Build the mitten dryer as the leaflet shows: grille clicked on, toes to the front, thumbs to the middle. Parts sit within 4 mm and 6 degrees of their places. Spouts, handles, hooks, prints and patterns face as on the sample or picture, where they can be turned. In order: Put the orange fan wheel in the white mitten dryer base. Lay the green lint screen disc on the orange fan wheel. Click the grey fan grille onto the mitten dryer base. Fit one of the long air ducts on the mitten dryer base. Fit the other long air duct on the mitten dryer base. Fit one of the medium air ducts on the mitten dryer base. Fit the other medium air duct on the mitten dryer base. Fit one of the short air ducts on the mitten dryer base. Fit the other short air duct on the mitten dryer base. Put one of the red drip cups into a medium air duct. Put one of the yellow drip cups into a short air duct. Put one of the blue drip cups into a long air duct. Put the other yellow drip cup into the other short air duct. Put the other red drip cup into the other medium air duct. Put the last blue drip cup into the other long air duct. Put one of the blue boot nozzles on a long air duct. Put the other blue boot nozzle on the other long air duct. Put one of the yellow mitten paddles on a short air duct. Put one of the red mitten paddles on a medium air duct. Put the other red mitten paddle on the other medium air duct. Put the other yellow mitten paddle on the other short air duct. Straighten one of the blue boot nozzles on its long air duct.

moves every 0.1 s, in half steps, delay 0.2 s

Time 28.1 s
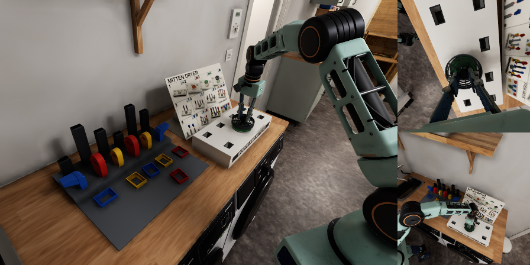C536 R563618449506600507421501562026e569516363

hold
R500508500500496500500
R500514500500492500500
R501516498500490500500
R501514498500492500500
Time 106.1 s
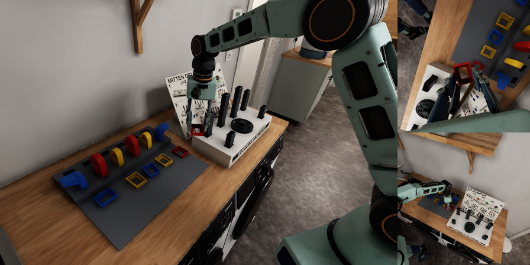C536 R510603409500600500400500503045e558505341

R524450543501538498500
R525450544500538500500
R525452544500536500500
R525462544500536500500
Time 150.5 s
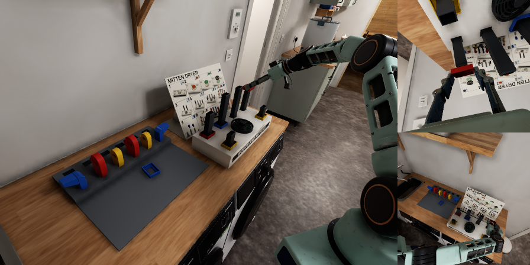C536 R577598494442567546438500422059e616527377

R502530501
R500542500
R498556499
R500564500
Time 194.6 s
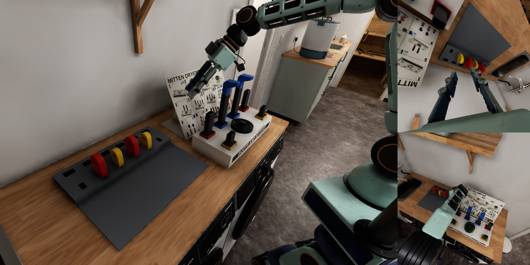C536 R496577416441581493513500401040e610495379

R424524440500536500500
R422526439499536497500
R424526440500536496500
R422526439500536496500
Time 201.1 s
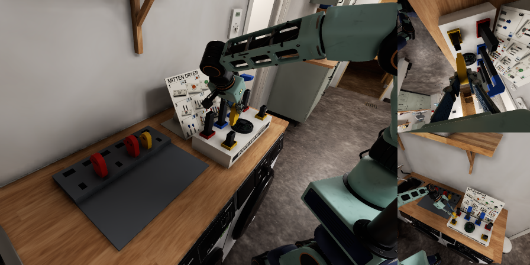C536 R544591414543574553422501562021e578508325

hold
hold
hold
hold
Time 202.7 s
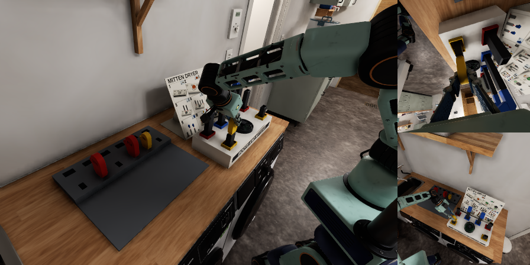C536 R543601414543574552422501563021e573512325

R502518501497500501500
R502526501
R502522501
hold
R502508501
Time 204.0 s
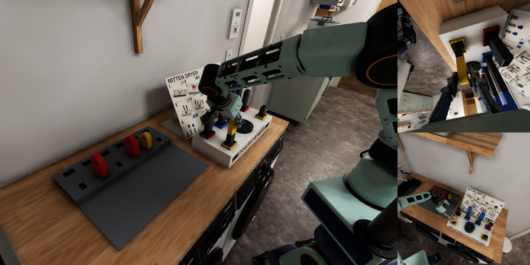C536 R544603414543575551422502563033e573513326

R487448483
R479438481500498500500
R460440473500490500500
R441454466501480498500
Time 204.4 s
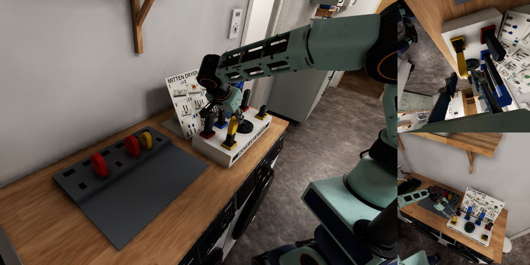C536 R541593411542575551422502562040e576509325

R426480464504472498500e496512475
R418506467504466498500e488520472
R413518466504464498500
R415518467503462499500
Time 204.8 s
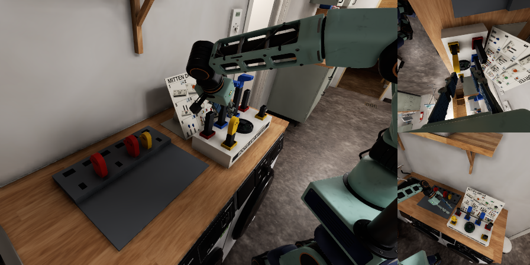C536 R526588404532574559411502546040e576511321

R415520467504462500500
R415520467503462502500
R415520467502462501500
R415518467502462501500
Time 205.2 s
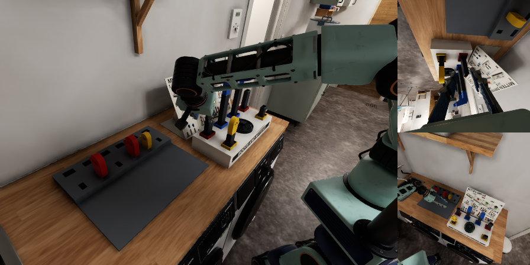C536 R507592397515571568402502520040e574515317

R417518468504462500500
R415518467503462502500
R415518467503462502500
R417518468503464502500
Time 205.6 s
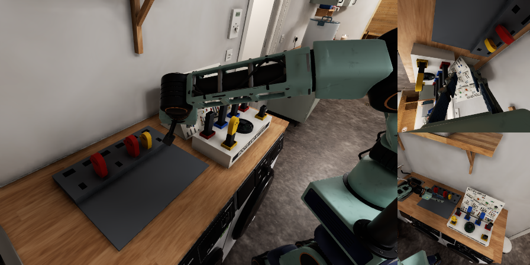C536 R486596389493570571401502488040e571519315

R415518467503462502500
R415518467503462502500
R416518466501462503500
R416518466501462503500
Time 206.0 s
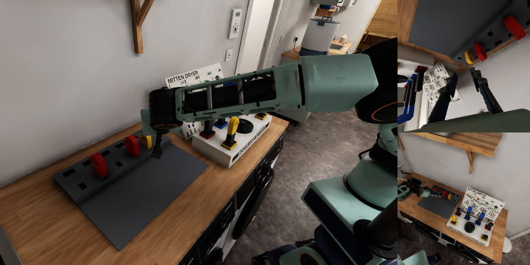C536 R467600382473568568408502462040e567523315

R417516468502462504500
R417518468502462504500
R417518468502462504500
R415520467502462504500
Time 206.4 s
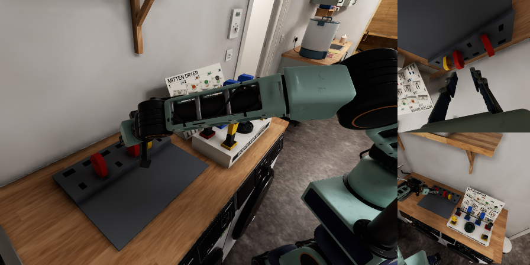C536 R451604376457566561420502441040e563528318

R420528475501466503500
R428538484500472504500
R449538496500482504500
R473532503
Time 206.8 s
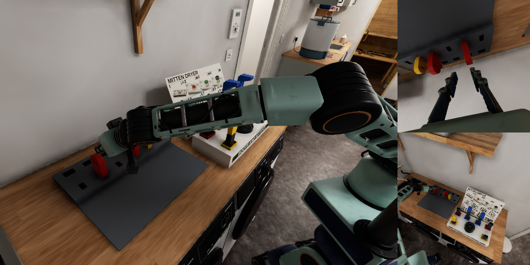C536 R434610371442565549437502423040e557536324

R489518503
R497508501500498500500
hold
hold
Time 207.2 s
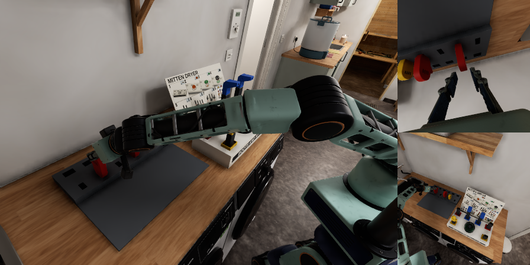C536 R430615371440564547439501421040e555540326

R495512504
R491526508
R487538511
R486540513
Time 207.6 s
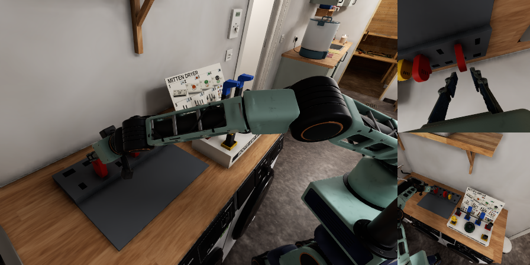C536 R429617372440564547440501420040e554542327

R487538511
R488532509499500502460
R492522507
R495512504
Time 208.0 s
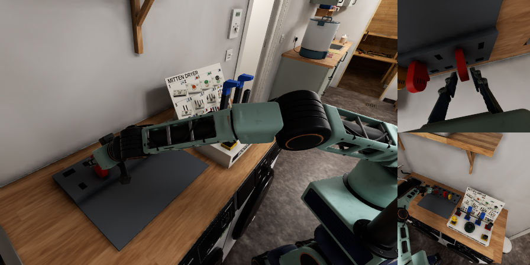C536 R426626374439564547439501420037e551550329

R497504501
hold
hold
hold
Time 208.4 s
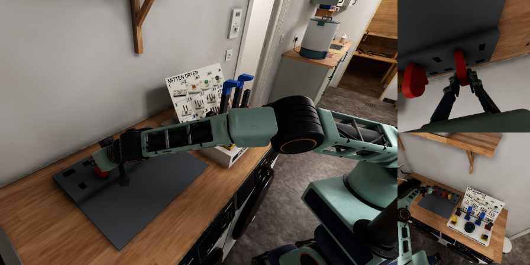C536 R426626374439564547439501420021e550552330

hold
R500488500
R500472500
R500456500
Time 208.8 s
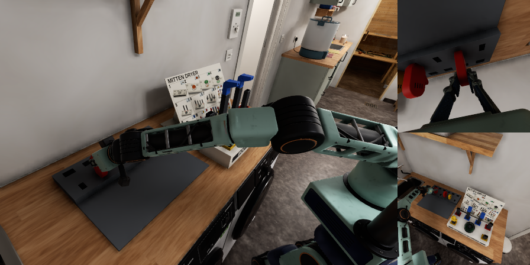C536 R426626374439564547439501420021e550551330

R502448501
R510436506498506499500
R523424516501512498500
R544426528501520498500
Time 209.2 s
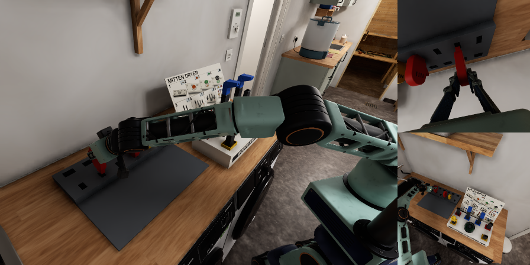C536 R427615375440564548438501421021e552544330

R560438536500530500500
R567450543500534500500
R572462543500536500500
R574470544500538500500
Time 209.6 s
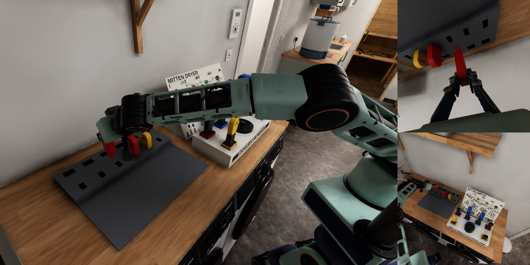C536 R439601382450565558424501435021e557534327

R574472544501538498500
R572472543501536498500
R573470546501536498500
R573470546500536500500
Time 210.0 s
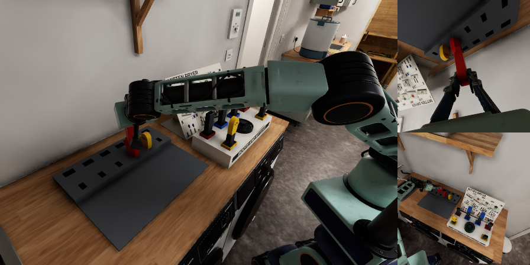C536 R457593393470565570408501460021e561529324

R574472544502536501500
R572472543503536499500
R574470544501538498500
R573470546500538500500
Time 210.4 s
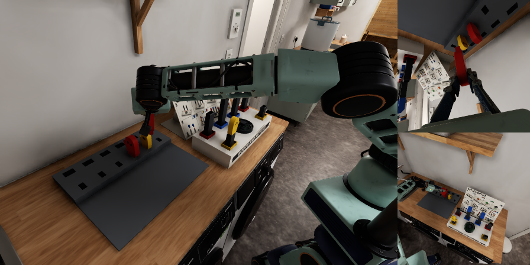C536 R471588401486564576402500482021e563526324

R571470545500536500500
R572470543501534498500
R572470543501536498500
R574470544500536500500
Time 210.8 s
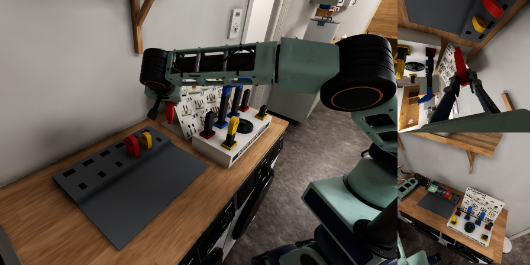C536 R486581410507564577400500509021e563524327

R572470543500536500500
R575470543501536498500
R572472543501536498500
R572472543501536498500
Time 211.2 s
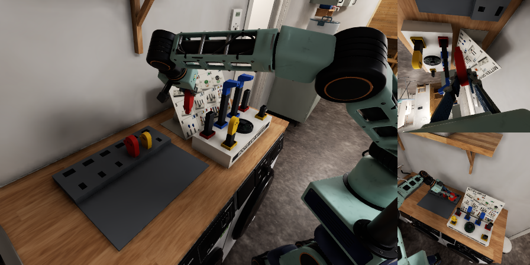C536 R505574420530564571408500538021e563522332

R570476542500534500500
R564498537500530500500
R550522529501524498500
R528536516501514498500
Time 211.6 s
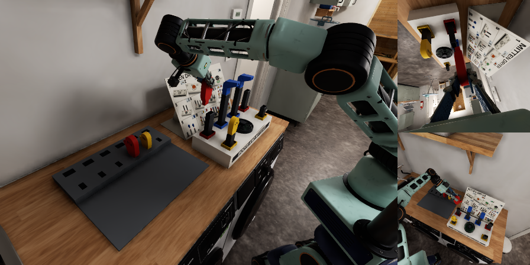C536 R518571428544564563418500557021e563522339

R509534505
R501518498
hold
R498500499
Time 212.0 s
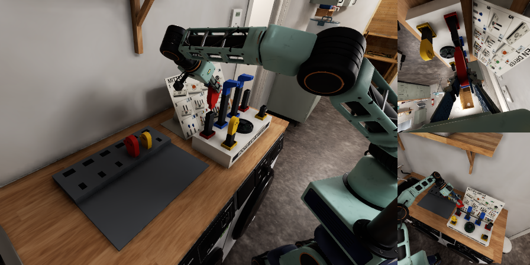C536 R522577430549563560422500562021e561524340

hold
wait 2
R499508502500502500500
R499516502499502502500
R500520500497502501500
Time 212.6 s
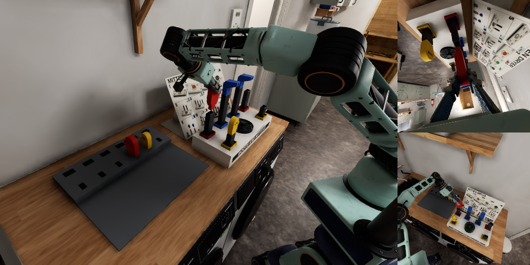C536 R521577430548564560422500563021e561524341

R500518500
R500518500e494510494
R500520500
R500520500
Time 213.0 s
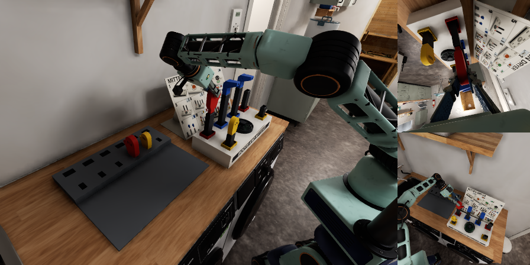C536 R521582430549565559423501563021e560526341

R500520500
R500516500
hold
hold
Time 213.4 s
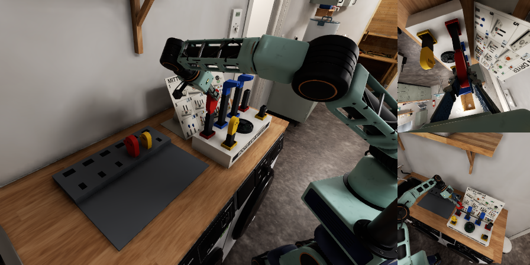C536 R521585430549564559423500563021e559527340

hold
R502512501
R502520501
R500524500
R500522500
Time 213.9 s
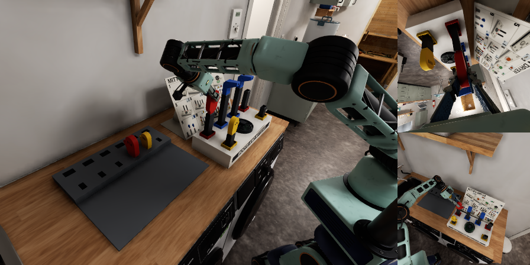C536 R521586430549565559423500563021e559528340

R502516501
hold
R500508500
R500502500498500499512
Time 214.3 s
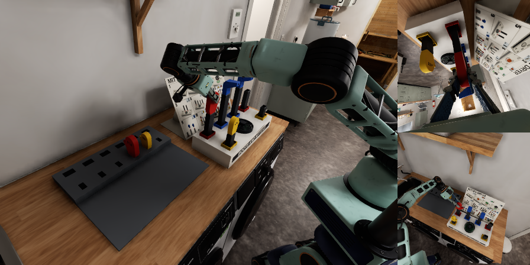C536 R521587430548565559423500563021e559528340

R502500501
hold
hold
hold
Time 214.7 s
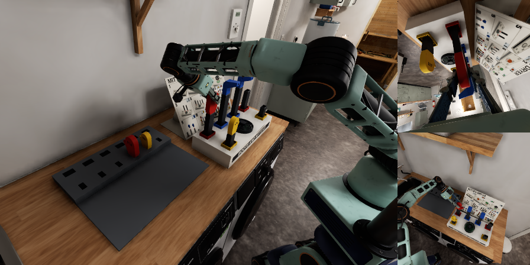C536 R522587430549565559423501563033e559528340

hold
R496486495
R491470488
R487454483
R482444478500500500507
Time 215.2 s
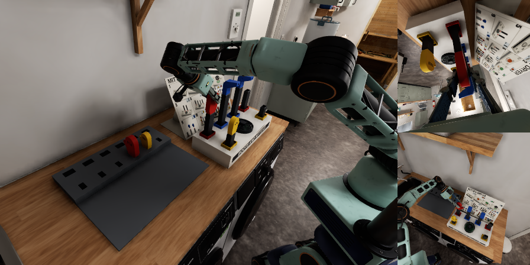C536 R521585429549565559423501563033e559527340

R473440475500494500500
R464446470497488501500
R457474471496478502500
R449502476496470502500
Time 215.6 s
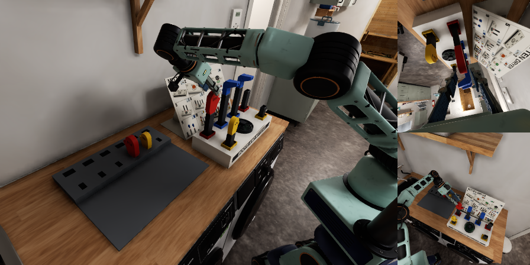C536 R516573424546565560421501561040e561525340

R448520477495466501500
R451528481494464503500
R452530484494464503500
R451528481494466503500
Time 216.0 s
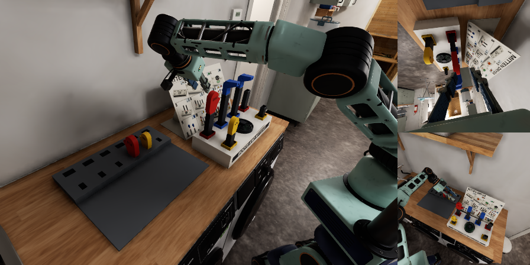C536 R505574419531568566409501542040e563522335

R451528481494466503500
R451528481493464500500
R452528479493464500500
R453528482493466500500
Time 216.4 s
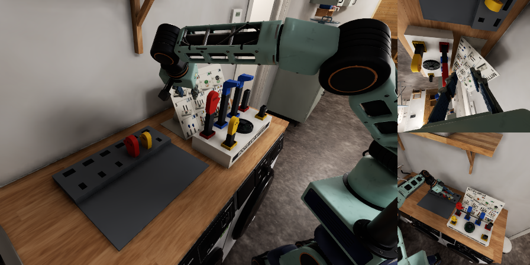C536 R495580416513572568401501517040e566519333

R453530482493466500500
R453528482493464500500
R454528480493464500500
R452528479493464500500
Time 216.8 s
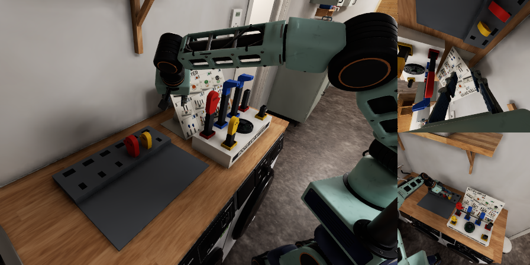C536 R484587412495575566400502491040e567517333

R451530481493466500500
R453528482494466499500
R454528480494466499500
R454528480492466498500
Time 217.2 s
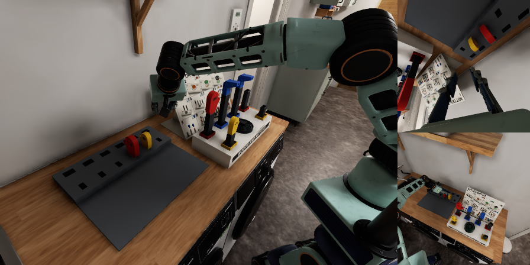C536 R474593408479579558406501465040e567516337

R453528482493464496500
R453528482495464497500
R453530482495466497500
R453532482495466497500
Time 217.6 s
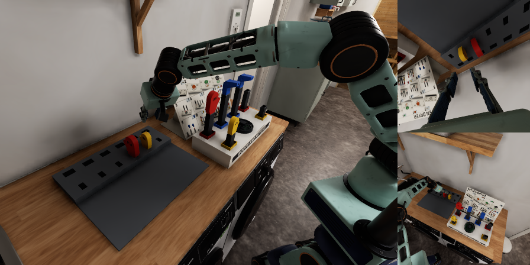C536 R462600403466582546421502439040e565518344

R455542486495468497500
R459548491495474497500
R470544497497484498500
R483536502500492500500
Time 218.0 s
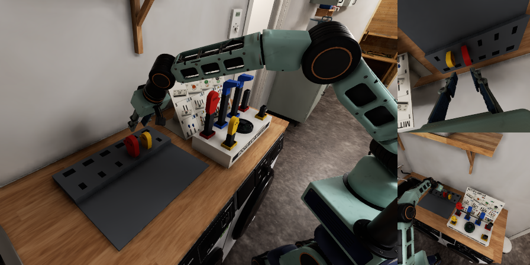C536 R453607400460585536435501424040e561525352

R493518500
hold
hold
hold
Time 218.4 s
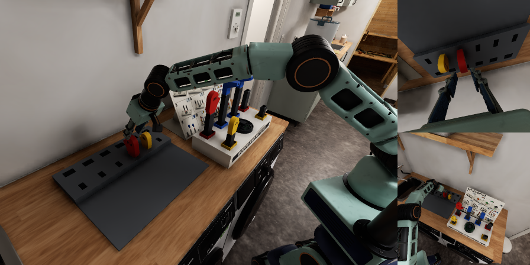C536 R450614400459585533440502420040e559528354

R498514503
R495528504
R492540507499498502500
R490542506
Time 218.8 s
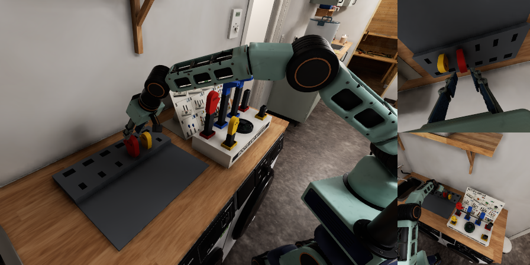C536 R449615400459585533440501420040e558530354

R492540507
R493536505500500500460
R494524506
R496514502
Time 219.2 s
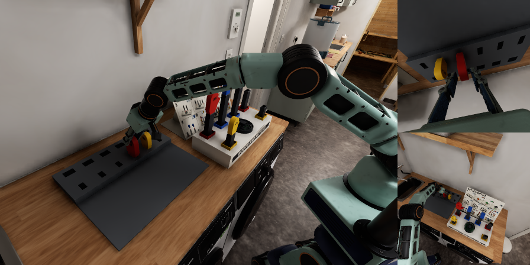C536 R447624402458585532440501420039e556535356

R497504501
hold
hold
R500490500
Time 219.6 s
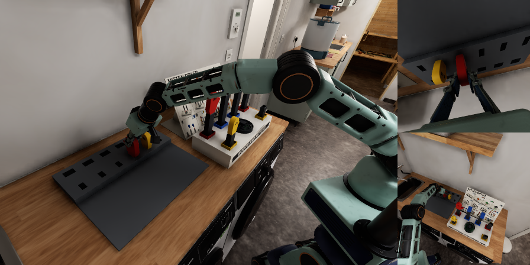C536 R447626402458585532440501420021e555537356

R500474500
R500458500
R503450499
R507438495
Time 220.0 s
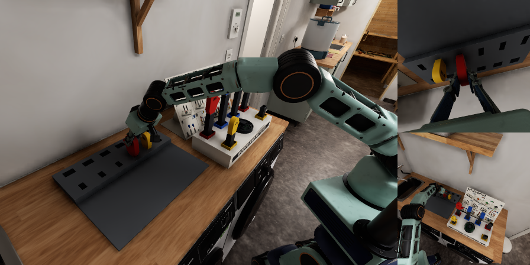C536 R447623402458585532440501420021e556534356

R513424489
R522412482
R525410480
R523412481
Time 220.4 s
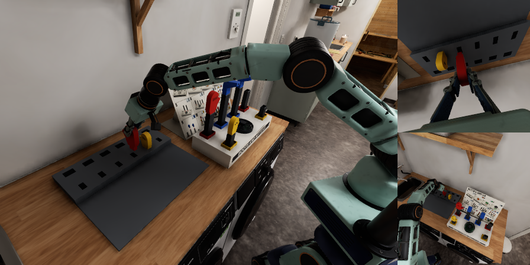C536 R450606400457585532440500420021e561525354

R521424484
R514444487
R509464492
R504482498
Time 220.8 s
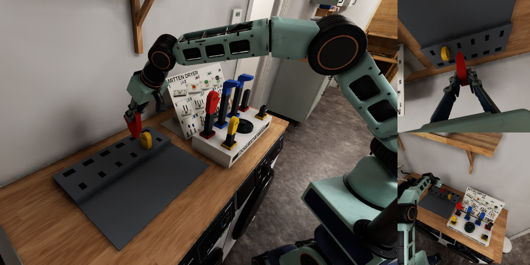C536 R454589396458585532440501420021e568516352

hold
hold
hold
hold
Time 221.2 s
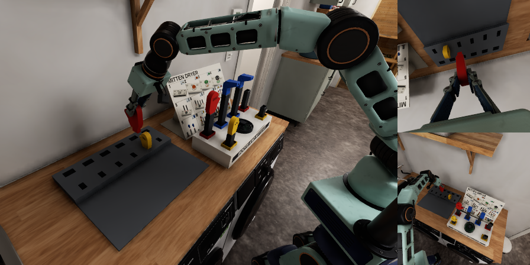C536 R455587396458585532440501420021e568515352

B502497500
B506492500
B511485500
B515480500
B518475500
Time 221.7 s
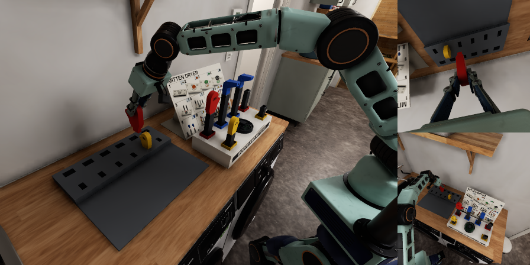C536 R456587398458585532440501420021e571515355

B521471500
B523467500
B524466500
B525465500
